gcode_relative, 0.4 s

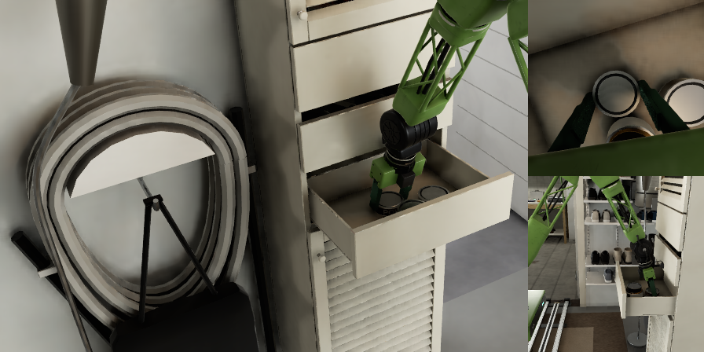R 755 39 20, 30 1 -95, 1 -100 0, 71. Camera -293 726 869, 80 -30 -52, -40 -91 -11

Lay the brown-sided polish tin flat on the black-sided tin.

G91 G1 X0.0 Y0.0 Z10.7 A0.0 B0.0 C0.0 S61.4
